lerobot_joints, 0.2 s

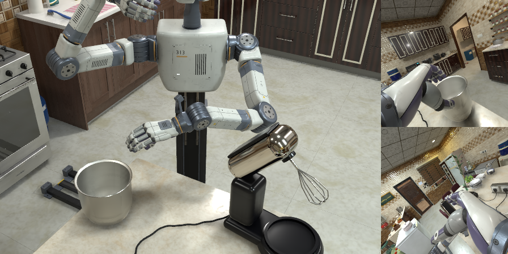R joints 96 50 -21 119 -86 77 -77, 374 -122 633, 7 96 -28, 99 -3 15, 96, tips 15 -12 123, 21 106 124, 4 106 125, -13 107 122, -28 104 102. L joints 62 8 -53 82 77 -43 -3, 590 -181 235, 1 -63 -77, -48 68 -56, 64, tips 15 -7 125, 21 -86 125, 4 -86 125, -12 -87 122, -28 -89 109. Torso joints 809. Base. Camera 1720 -14 1082, -82 0 -57, 0 100 0
{"right_j1.pos": 95.5, "right_j2.pos": 50.1, "right_j3.pos": -21.3, "right_j4.pos": 118.5, "right_j5.pos": -86.1, "right_j6.pos": 76.9, "right_j7.pos": -77.1, "right_grip.pos": 100, "right_thumb_x.pos": 14.9, "right_thumb_y.pos": -12.0, "right_thumb_z.pos": 123.1, "right_index_x.pos": 21.1, "right_index_y.pos": 105.6, "right_index_z.pos": 124.2, "right_middle_x.pos": 3.9, "right_middle_y.pos": 106.3, "right_middle_z.pos": 125.3, "right_ring_x.pos": -12.6, "right_ring_y.pos": 106.7, "right_ring_z.pos": 121.6, "right_little_x.pos": -28.2, "right_little_y.pos": 104.3, "right_little_z.pos": 102.2, "left_j1.pos": 62.3, "left_j2.pos": 8.4, "left_j3.pos": -53.1, "left_j4.pos": 82.1, "left_j5.pos": 76.9, "left_j6.pos": -43.1, "left_j7.pos": -2.7, "left_grip.pos": 66, "left_thumb_x.pos": 15.1, "left_thumb_y.pos": -7.5, "left_thumb_z.pos": 124.6, "left_index_x.pos": 21.0, "left_index_y.pos": -86.3, "left_index_z.pos": 125.4, "left_middle_x.pos": 4.1, "left_middle_y.pos": -86.3, "left_middle_z.pos": 125.3, "left_ring_x.pos": -12.5, "left_ring_y.pos": -87.0, "left_ring_z.pos": 121.6, "left_little_x.pos": -27.8, "left_little_y.pos": -88.8, "left_little_z.pos": 109.1, "t1.pos": 808.6, "forward.pos": 0.0, "left.pos": 0.0, "turn_left.pos": 0.0}

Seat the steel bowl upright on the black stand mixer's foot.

{"right_j1.pos": 95.6, "right_j2.pos": 50.1, "right_j3.pos": -21.3, "right_j4.pos": 118.5, "right_j5.pos": -86.1, "right_j6.pos": 76.9, "right_j7.pos": -77.0, "right_grip.pos": 100, "right_thumb_x.pos": 14.9, "right_thumb_y.pos": -12.0, "right_thumb_z.pos": 123.1, "right_index_x.pos": 21.1, "right_index_y.pos": 105.6, "right_index_z.pos": 124.3, "right_middle_x.pos": 3.9, "right_middle_y.pos": 106.3, "right_middle_z.pos": 125.3, "right_ring_x.pos": -12.6, "right_ring_y.pos": 106.7, "right_ring_z.pos": 121.6, "right_little_x.pos": -28.2, "right_little_y.pos": 104.3, "right_little_z.pos": 102.2, "left_j1.pos": 60.8, "left_j2.pos": 5.5, "left_j3.pos": -55.4, "left_j4.pos": 80.9, "left_j5.pos": 74.1, "left_j6.pos": -41.4, "left_j7.pos": -2.8, "left_grip.pos": 66, "left_thumb_x.pos": 15.2, "left_thumb_y.pos": -7.2, "left_thumb_z.pos": 124.6, "left_index_x.pos": 21.0, "left_index_y.pos": -86.2, "left_index_z.pos": 125.4, "left_middle_x.pos": 4.1, "left_middle_y.pos": -87.1, "left_middle_z.pos": 125.3, "left_ring_x.pos": -12.5, "left_ring_y.pos": -86.8, "left_ring_z.pos": 121.6, "left_little_x.pos": -27.8, "left_little_y.pos": -88.8, "left_little_z.pos": 109.1, "t1.pos": 808.7, "forward.pos": 0.0, "left.pos": 0.1, "turn_left.pos": 0.0}
